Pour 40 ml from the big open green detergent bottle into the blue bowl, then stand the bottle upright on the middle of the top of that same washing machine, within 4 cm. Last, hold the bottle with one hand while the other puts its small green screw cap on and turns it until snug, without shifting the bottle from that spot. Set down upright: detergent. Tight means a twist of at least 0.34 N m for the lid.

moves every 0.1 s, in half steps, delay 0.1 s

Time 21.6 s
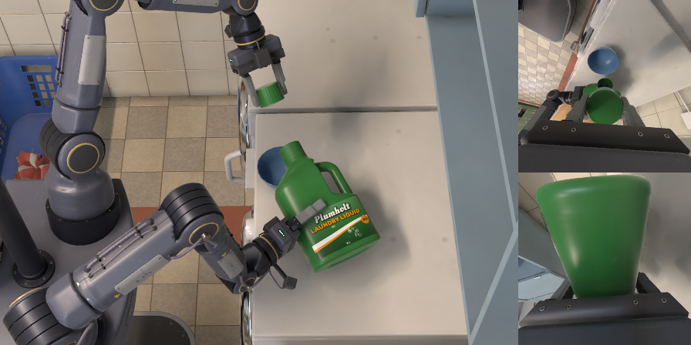C556 R520908494577499564486597519090e459832446 L494874546527583451587500549057e412790548

hold
R498482499498500492500
R498484499497500490500
R498482499497500490500
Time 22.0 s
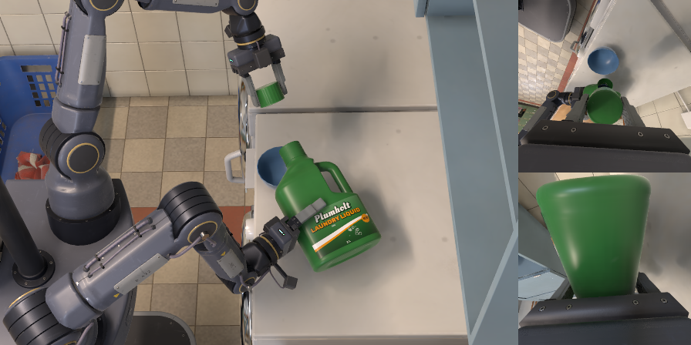C556 R520906493577499564487598517090e458831446 L494874546527583451587500549057e412790548

hold
hold
hold
hold
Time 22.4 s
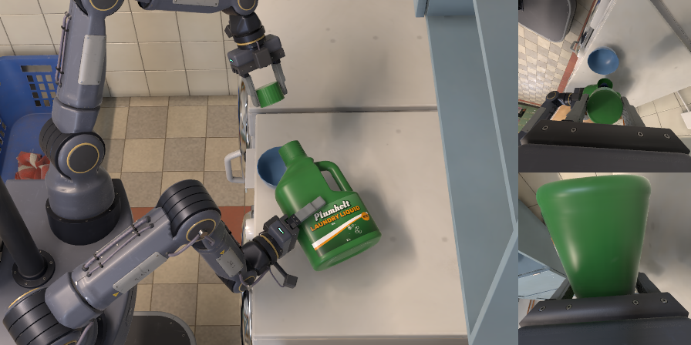C556 R520906493577499564489598515090e457830447 L494874546527583451587500549057e412790548

R498488499
R498486499
R498484499500500492500
hold
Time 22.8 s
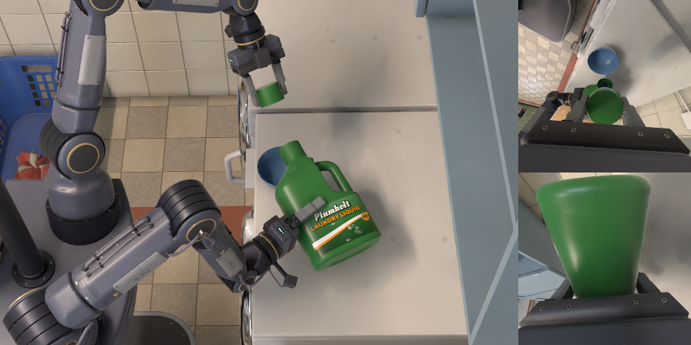C556 R520905493577499564489598515090e457830446 L494874546527583451587500549057e412790548

hold
hold
hold
R498488499500500494500
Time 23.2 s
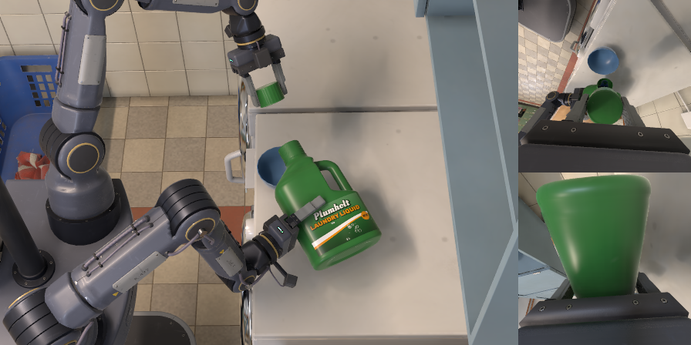C556 R520905493577499564490598515090e457830447 L494874546527583451587500549057e412790548

R498486499
hold
hold
R499488498500500494500
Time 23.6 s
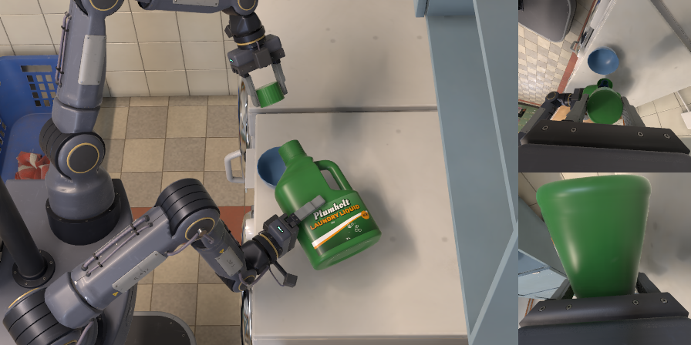C556 R520905493577499564490599514090e457829447 L494874546527583451587500549057e412790548

hold
hold
hold
hold
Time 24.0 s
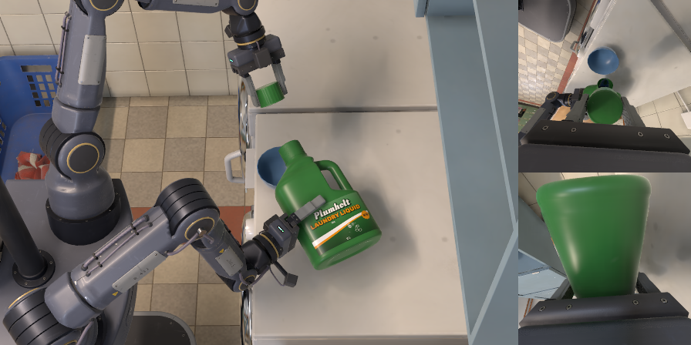C556 R520905493577499564490599514090e457829447 L494874546527583451587500549057e412790548

R497486497500500492500
hold
R498486499
hold
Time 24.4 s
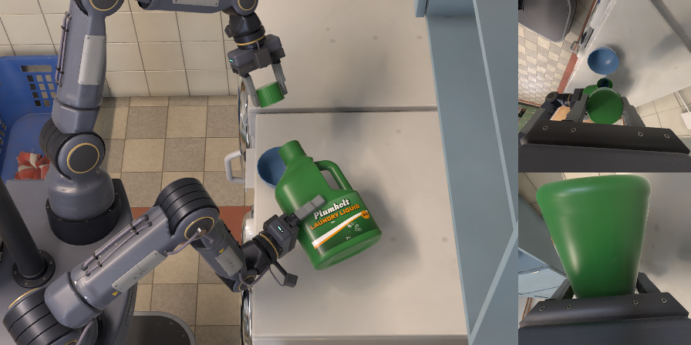C556 R520904493577499564491599513090e457829447 L494874546527583451587500549057e412790548

hold
hold
hold
hold
